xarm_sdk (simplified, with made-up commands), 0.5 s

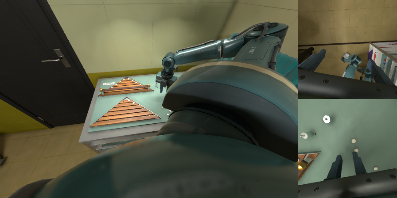R 290 -478 61, 0 0 -100, -98 -18 0, 28. L 302 435 238, 1 0 -100, 52 -85 0, 110. Base. Head -51 48. Camera 79 -61 502, 42 -52 -75, -78 -63 0
right.set_servo_cartesian([289.5, -477.9, 61.0, -179.7, 0.2, -79.9])
right.set_gripper_position(215)
left.set_servo_cartesian([301.9, 435.3, 237.6, 179.8, -0.6, 31.3])
left.set_gripper_position(850)
base.move(0.0, 0.0, 0.0)
head.move(-51.1, 48.3)

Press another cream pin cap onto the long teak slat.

right.set_servo_cartesian([269.5, -509.8, 55.9, -179.8, 0.1, -79.9])
left.set_servo_cartesian([302.0, 435.3, 237.5, 179.8, -0.6, 31.3])
base.move(0.1, -0.1, 0.0)
